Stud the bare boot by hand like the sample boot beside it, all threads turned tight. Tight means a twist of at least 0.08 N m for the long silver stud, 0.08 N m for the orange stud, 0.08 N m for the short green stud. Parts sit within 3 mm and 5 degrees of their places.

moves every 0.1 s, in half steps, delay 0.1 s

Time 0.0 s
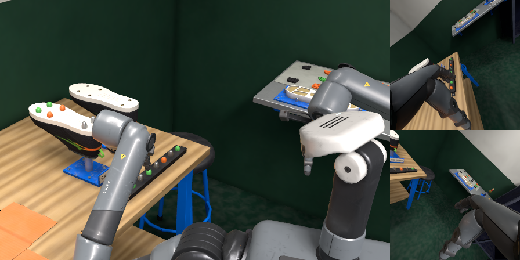C529 R577670520500600499526501597096t517487622i529606624m506607625r482607621e652635461 L470694525500600499474499403096t517513622i529394623m506393625r482393621e451708441

hold
R500496500 L500496500
R500488500e500488500 L500488500e500488500
R500474500e500474500 L500474500e500474498
R500462500e500462500 L500462498e500462498
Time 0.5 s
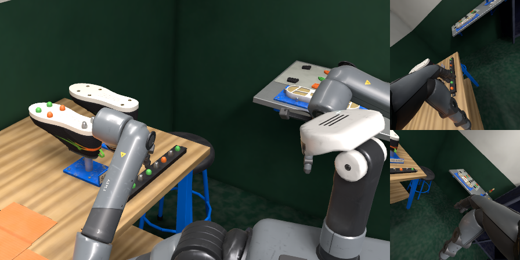C529 R577666520500600499526501597096t517487622i529606624m506607625r482607621e652632461 L470690525500600499474499403096t517513622i529394623m506393625r482393621e451705441

R500454498e500458500 L500454498e500456502
R500446498e500452498 L500446500e499452506
R500450500e500454498 L500450500e498454504
R502458500e500458500 L500458500e500458502
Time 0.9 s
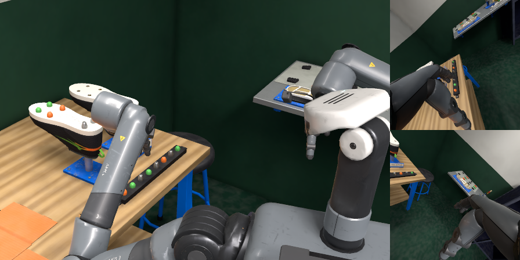C529 R577656520500600499526501597096t517487622i529606624m506607625r482607621e651623461 L470679525500600499474499403096t517513622i529394623m506393625r482393621e451695442

R500460500e500460500 L500460500e500458500
R500458500e500460500 L502458500e500458500
R500462500e500460500 L502460500e500460498
R500462500e500460500 L500460500e500460500
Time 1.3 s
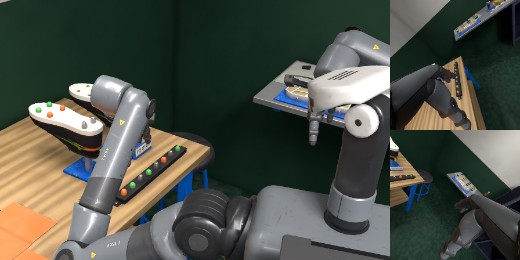C529 R577648520500600499526501597096t517487622i529606624m506607625r482607621e651614461 L470671525500600499474499403096t517513622i529394623m506393625r482393621e451687442

R500460500e500460500 L500460500e500460500
R500458500e500460500 L500460500e500460500
R500460498e500460500 L500460500e500460498
R500460498e502460500 L500460498e500460498
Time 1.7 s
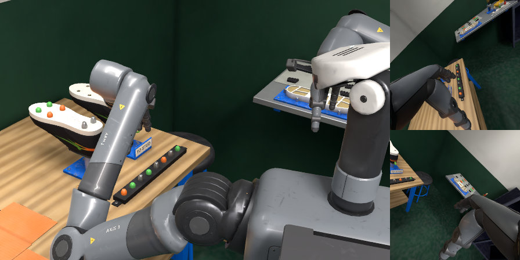C529 R577638520500600499526501597096t517487622i529606624m506607625r482607621e651605461 L470661525500600499474499403096t517513622i529394623m506393625r482393621e451678442

R502460500e500460500 L500458498e500460500
R502462500e500462500 L500462500e502462500
R500464500e500460500 L500464500e502462498
R500470500e502462502 L500470500e503464494
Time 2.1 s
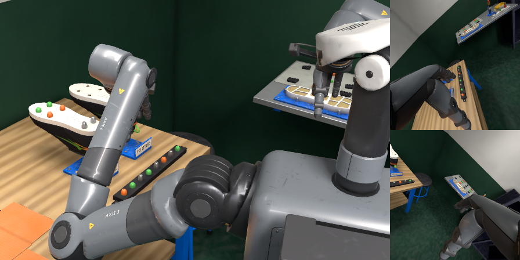C529 R577631520500600499526501597096t517487622i529606624m506607625r482607621e652596461 L470654525500600499474499403096t517513622i529394623m506393625r482393621e451669442

R500480500e502474502 L500480500e501476494
hold
hold
hold
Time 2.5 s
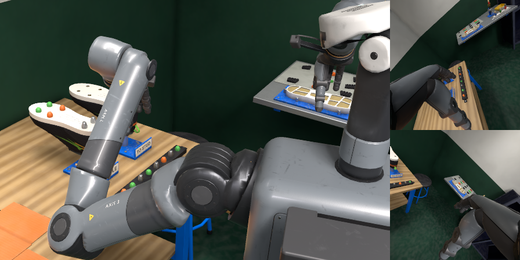C529 R577629520500600499526501597096t517487622i529606624m506607625r482607621e652593461 L470652525500600499474499403096t517513622i529394623m506393625r482393621e451666441

hold
hold
hold
B504500500
B511500500
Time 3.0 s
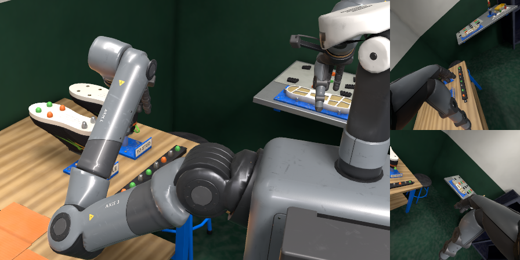C529 R577628520500600499526501597096t517487622i529606624m506607625r482607621e652593462 L470652525500600499474499403096t517513622i529394623m506393625r482393621e451666441

B518500500
B524500500
B529500500
B536500500
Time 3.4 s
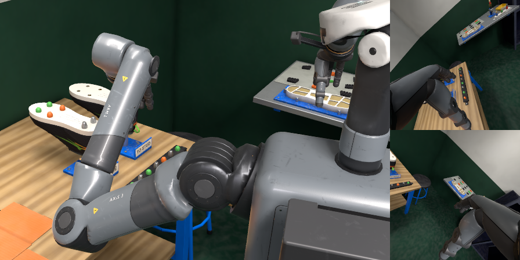C529 R580628530500600499526501597096t517487622i529606624m506607625r482607621e654593471 L473652535500600499474499403096t517513622i529394623m506393625r482393621e454666451

B542500501
B547500501
B552500501
B556500501
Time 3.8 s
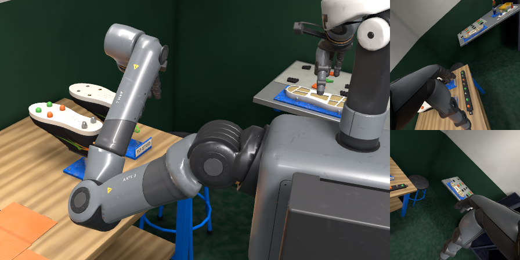C529 R584628546500600499526501597096t517487622i529606624m506607625r482607621e659593490 L477652551500600499475499403096t517513622i529394623m506393625r482393621e459666470

B560500501
B565500501
B567500501
B569500501
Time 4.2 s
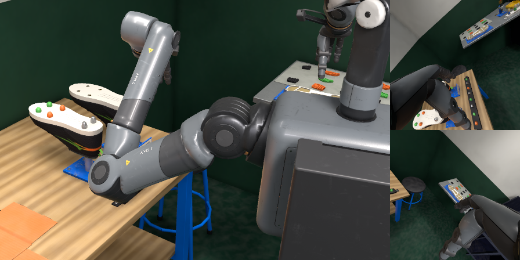C529 R590628572500600499526501597096t517487622i529606624m506607625r482607621e666593517 L483652577500600499475499403096t517513622i529394623m506393625r482393621e466666496

B571500500
B573500500
B573500501
B573500501
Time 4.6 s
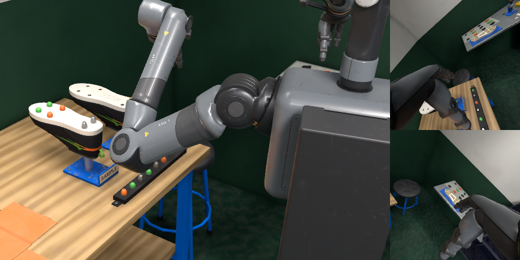C529 R599628606500600499525501597096t517487622i529606623m506607625r482607621e674593548 L492652611500600499475499403096t517513622i529394623m506393625r482393621e473666526

B572500501
B572500501
B570500501
B568500501
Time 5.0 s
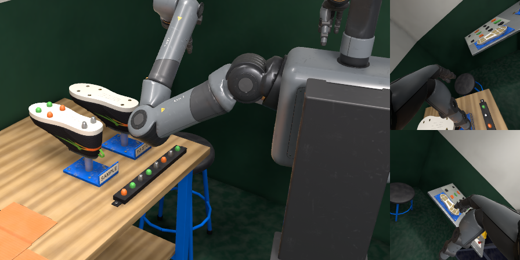C529 R605629633500600499525501597096t517487622i529606624m506607625r482607621e681593578 L499652637500600499475499403096t517513622i529394623m506393625r482393621e481666556

B566500501
B562500501
B557500500
B553500500
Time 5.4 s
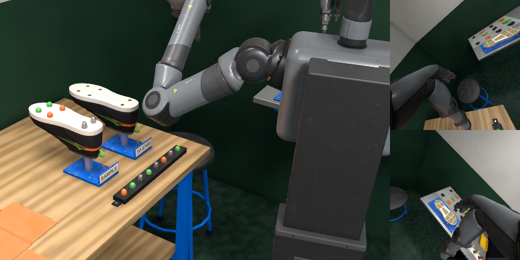C529 R613629663500600499525501597096t517487622i529606623m506607625r482607621e688593604 L506652667500600499475499403096t517513622i529394623m506393625r482393621e488666582

B549500500
B543500501
B538500501
B532500500
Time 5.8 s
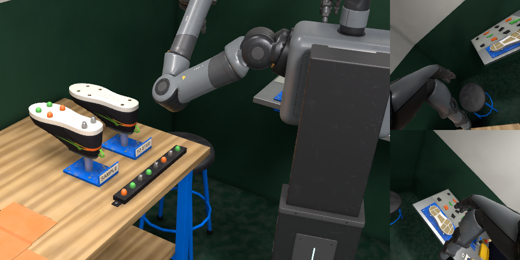C529 R617629680500600499525501597096t517487622i529606624m506607625r482607621e693593623 L510652684500600499475499403096t517513622i529394623m506393625r482393621e492666600

B526500500
B518500500
B512500500
B506500500
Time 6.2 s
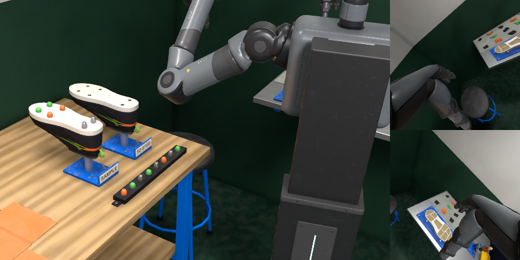C529 R619629690500600499525501597096t517487622i529606623m506607625r482607621e695593631 L513652693500600499476499403096t517513622i529394623m506393625r482393621e494666609

B502500502
B501500505
B501500511
B502500516
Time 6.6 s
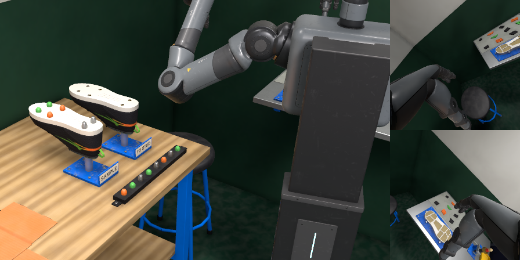C529 R619628690500600499524501597096t517487622i529606623m506607625r482607621e694593633 L512652693500600499476499403096t517513622i529394623m506393625r482393621e494666608

B503500522
R498500500 B504500526
L498500498 B504500531
B505500536
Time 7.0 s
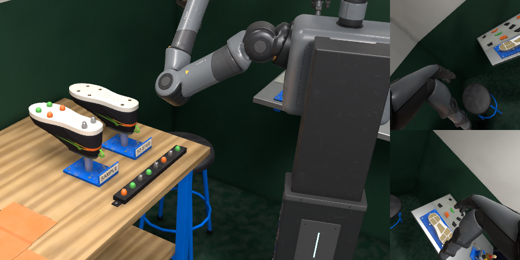C529 R610628692500600499517501598096t517487622i529606623m506607625r482607621e689593642 L504652688500600499483499401096t517513622i529394623m506393625r482393621e491666601

B506500540
R498500500 B506500545
B507500549
B507500553
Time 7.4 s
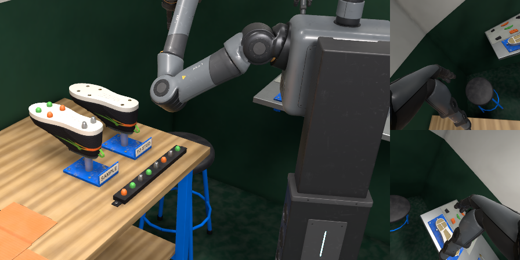C529 R595628695500600499505501600096t517487622i529606624m506607625r482607621e678593655 L489652677500600499495499400096t517513622i529394623m506393625r482393621e488666589

B508500556
L500500498 B508501561
B509501565
B510501568
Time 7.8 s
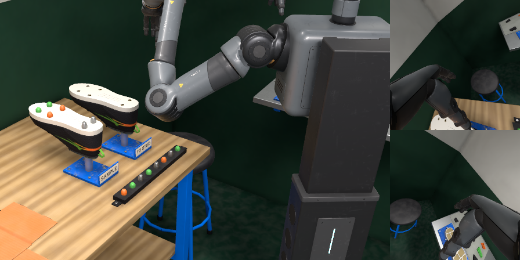C529 R573628695500600499488501599096t517487622i529606623m506607625r482607621e662593671 L472652659501600499513499401096t517513622i529394623m506393625r482393621e486666571

R498500498 B510501570
B510501574
L500500498 B511501577
B511501579
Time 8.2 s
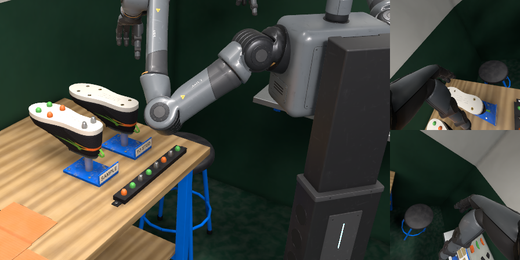C529 R543628689500600499464501593096t517487622i529606624m506607625r482607621e638593686 L454652630501600499536499407096t517513622i529394623m506393625r482393621e488666551

B511501581
B511501582
B512501584
B512501585
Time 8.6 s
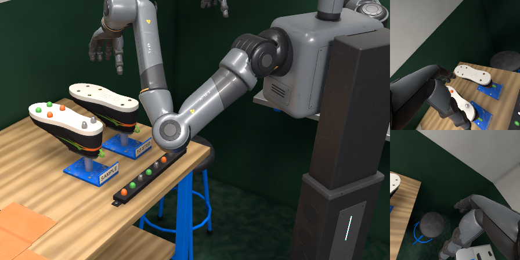C529 R518628678501600499445501583096t517487622i529606624m506607625r482607621e608593696 L444652601501600500555499417096t517513622i529394623m506393625r482393621e496666528

B512501587
B512501588
B512501588
B512501588
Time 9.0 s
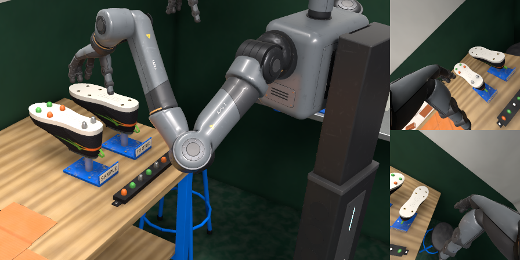C529 R492629658501600500425501566096t517487622i529606623m506607625r482607621e574593698 L440652564501600500575499434096t517513622i529394623m506393625r482393621e509666507

B512501589
B512501588
B512501586
B512501585
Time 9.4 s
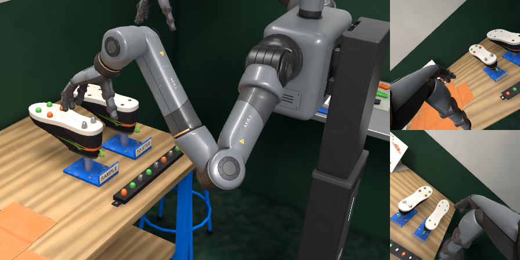C529 R473628631501600500411501545096t517487622i529606623m506607625r482607621e541593691 L447652527501600500590499456096t517513622i529394623m506393625r482393621e528666490

B512501584
B512501583
B511501580
B511501578
